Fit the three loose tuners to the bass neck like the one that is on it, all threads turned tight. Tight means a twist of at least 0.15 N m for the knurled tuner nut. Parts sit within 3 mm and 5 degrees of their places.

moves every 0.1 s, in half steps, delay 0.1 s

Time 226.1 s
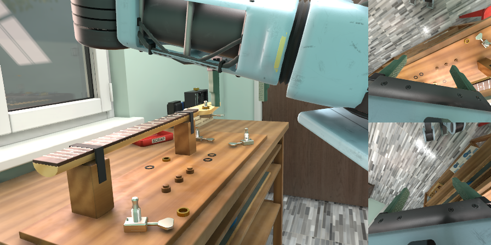C511 R619527418500600500407500463110e687492449 L528521409500600501407500463110e474479356

hold
B505498503
B516494510
B530489518
B542484525
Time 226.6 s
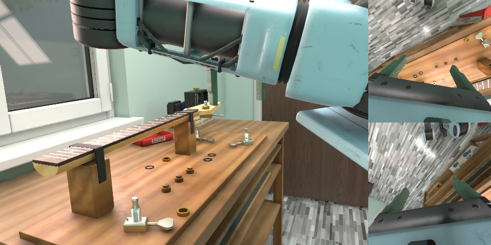C511 R617526422500600501408500461110e685492453 L526520411500600501408500461110e474479357

B549482529
B549482529
B542485525
B531489519
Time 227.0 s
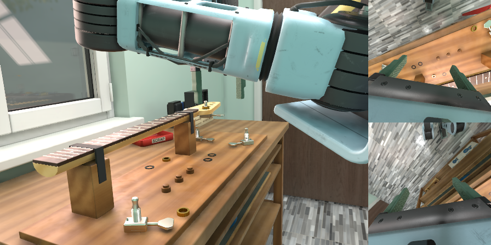C511 R608527445500600500412500453110e674492479 L518521427500600501412500453110e471479367

B515494510
B504498503
B500497502
B502493505
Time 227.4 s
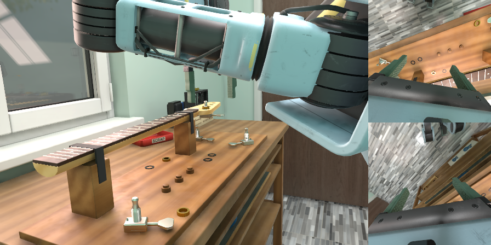C511 R605527452500600500413500451110e668492491 L516521431500600501413500451110e469479371

B506488508
B509485511
B512481514
B513478517
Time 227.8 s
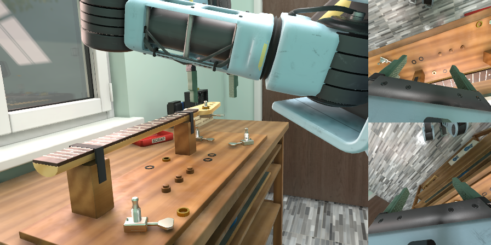C511 R605527456500600500414500448110e668492496 L517521433500600501414500448110e472479372

B515475519
B516472521
B518470523
B519468524
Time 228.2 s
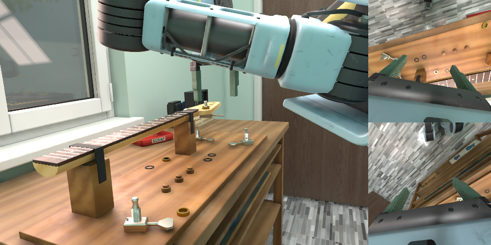C511 R606527467500600500418500443110e666492510 L519521439500600501418500443110e477479375

B519466525
B520465527
B522464528
B522463528
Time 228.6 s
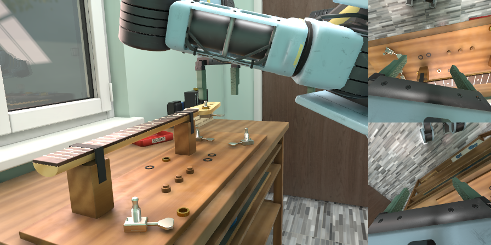C511 R606527482500600500423500437110e662492529 L522521447500600501423500437110e485479379

B522463528
B522463528
B521463528
B521464527
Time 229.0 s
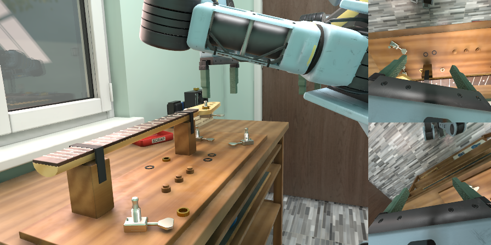C511 R605527498500600500428500430110e657492550 L524521456500600501428500430110e493479385

B521465527
B519467525
B518468524
B517471522
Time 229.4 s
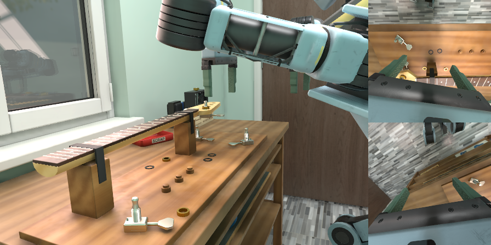C511 R602527513500600500434500425110e650492569 L525521464500600501434500425110e500479391

B516474520
B514477518
B512479516
B509482513
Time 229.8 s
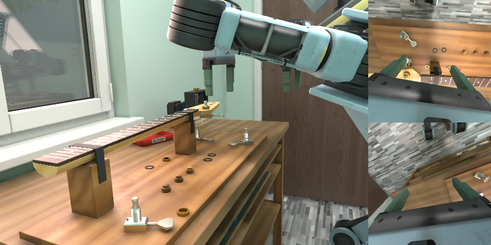C511 R599527523500600500439500421110e643492583 L525521470500600501439500421110e505479396

B507486510
B506490508
B504494505
hold
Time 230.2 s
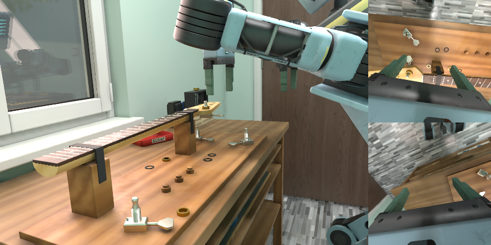C511 R598527528499600500441500419110e640492590 L526521473500600501441500419110e508479399

hold
hold
hold
hold
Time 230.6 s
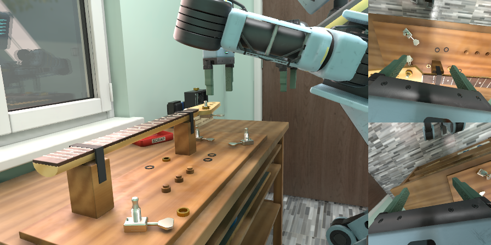C511 R598527528499600500441500419110e639492591 L526521473500600501441500419110e508479399

R485510510504488507460e506494499 L510504511498492505460
R464520521510474515460e507490501 L523508522496480513460
R439532534519456524460 L542514543495462525460
R415542545529442530460 L559522562497446538460
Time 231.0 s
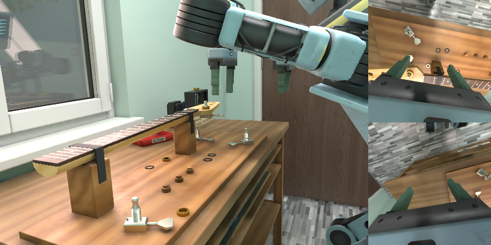C511 R592530531491599505453501412080e640491591 L529522476492600498451495413087e508478403

R410544553536434531460 L562532565500440545466
R410540557543432532460e508524503 L559542558506436546500
R417534558549432529460e515522503 L539566536511436548500
R424530554554432526470e522534507 L517586516516440548500
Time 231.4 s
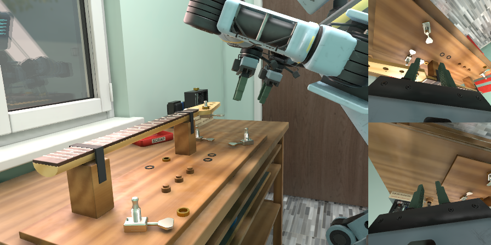C511 R573539543463590522498523403022e640497591 L542530489463592489498488401046e515469432

R432528552557436523500 L505574504515456537500
R441524551560438521500 L503548501512474523500
R451518545563438522500 L502522499506488512500
R463514537564440519500
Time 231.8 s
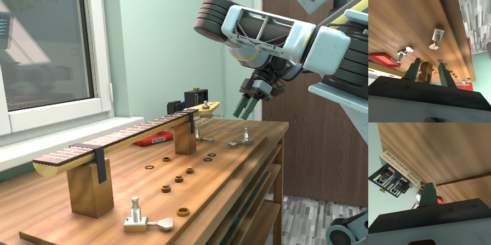C511 R559545554436570533533563430000e645503593 L543544490445582484528500404046e522471449

R473510527567444517500
R479506520569448516500e541512506
R486502512571450515500e538508503
R495498503571452515500e536510500
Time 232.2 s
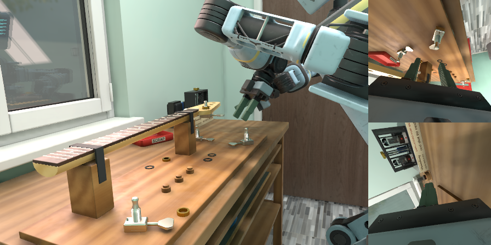C511 R553546560416544531542590487000e654507594 L543544490444581484529500404046e522472450

R499494494573456516500
R503490487575460515500
R508490480578462516500
R511490474579466518500e523506502
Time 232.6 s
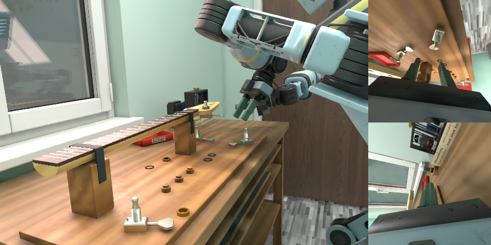C511 R553545558404519519526583550000e662509594 L543544490444582484529500404046e522472450

R516490469580468520500e515504499 Le502494499
R518488464578470521500
R522492460579472523500
R525496456577474523500
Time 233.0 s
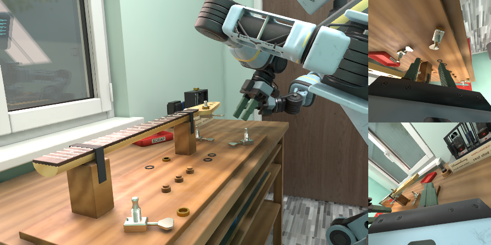C511 R557543551400498501500539592000e666511594 L543544490444582484529500404046e522471450

R522498464558480517500
R515500477538488512500
R507500487519494506500
hold
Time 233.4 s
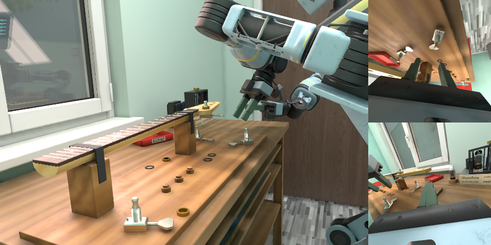C511 R561543545402489486486501599000e669512593 L543544490444582484529500404046e522471450

hold
hold
hold
L494514496
L489530492
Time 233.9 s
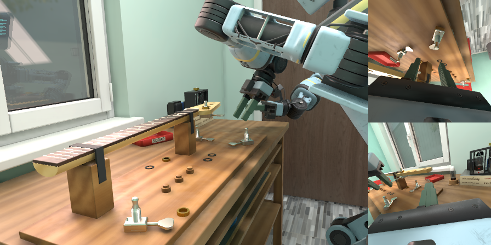C511 R561543544402489486486500599000e669512593 L543545490444582484529500404046e522471450

L482558487501500497500
L473580482
L471576483e484538495
L478556487
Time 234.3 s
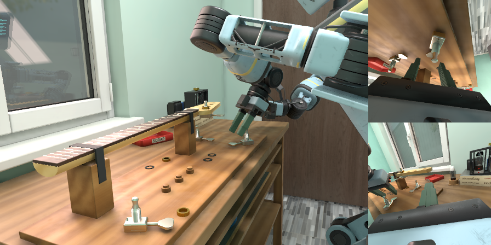C511 R561543544402489486486500599000e669512593 L538559487445582484529500404046e519478449

L487534493
L492516497
hold
hold
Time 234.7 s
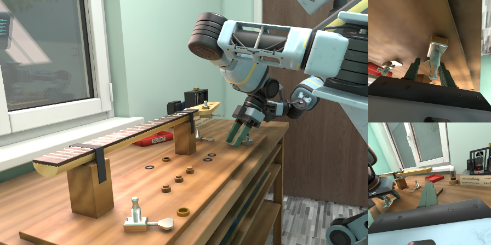C511 R561543544402489486486500599000e669512593 L536565486445582484529500404046e517483448

hold
L500500500500498500500
hold
hold
L500500500500500500460
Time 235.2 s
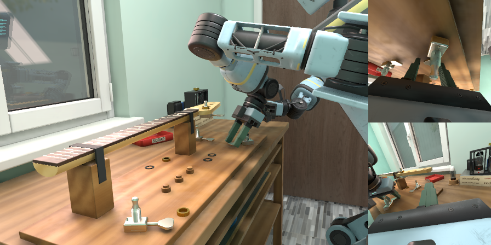C511 R561543544402489486486500599000e669512593 L536565486445582483530500404046e517483448

L500500500500500500460
L500500500500500500462
hold
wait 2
L503496505500508500500
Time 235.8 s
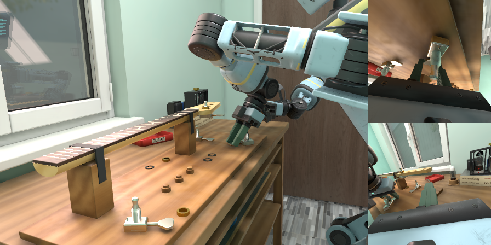C511 R561543544402489486486500599000e669512593 L536565486445582483530500404031e517483448

L506492517500518500500
L516490541500546500500
L527492567500574500500e515482517
L533496582500590500500e514480513
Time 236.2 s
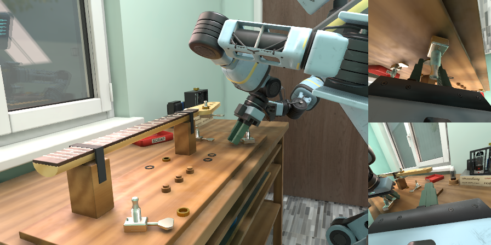C511 R561543544402489486486500599000e669512593 L537564490443582493512500401031e518481450

L534500584502594499500e504486500
L531504574502586499500e498490492
L525506561500570500500e499492494
L515506537499542498500
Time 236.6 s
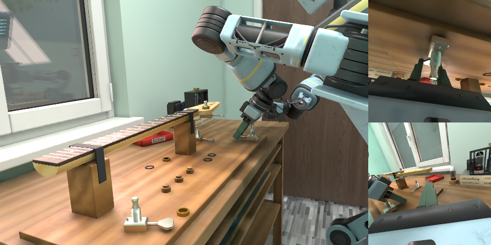C511 R561543544402489486486500599000e669512593 L545564508451582530447500415031e520478451

L506508512499516498500
R500500500
L500502500
hold
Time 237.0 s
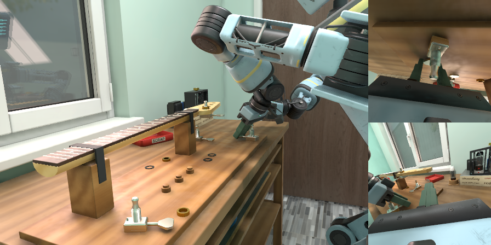C511 R561543544402489486486500599000e669512593 L547565513458582539432500427031e520478450

hold
L500500500500500500515
hold
hold
hold
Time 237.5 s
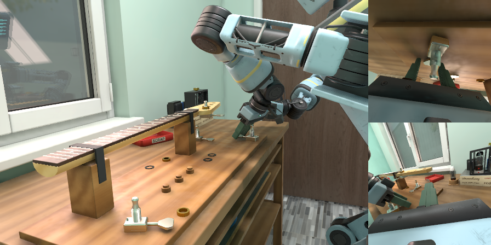C511 R561543544402489486486500599000e669512593 L547565513458582539432500427046e520478450

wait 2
L500500500493498490500
L501500497483498480500
L503500496471498470500
L503502496465500462500
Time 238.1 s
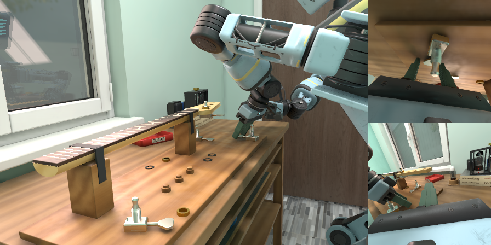C511 R561543544402489486486500599000e669512593 L547565512464587533432500426046e519478449

L504504498465500462500
L504506495468498465500
L505506497476498470500
L504506498482500478500e498518505
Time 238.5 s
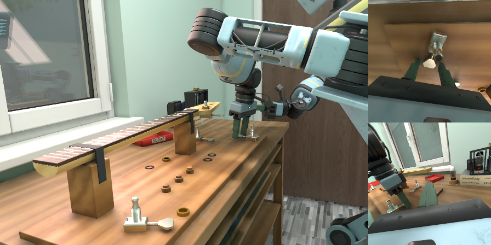C511 R561543544402489486486500599000e669512593 L547566512490599509433500426046e517481446

hold
L502502499496500497500
hold
L500500500
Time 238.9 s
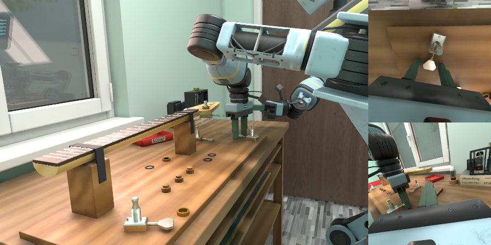C511 R561543544402489486486500599000e669512593 L548567511500600500433500426046e516483447

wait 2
L500500500500500500460
L500500500500500500460
L500500500500500500460
hold
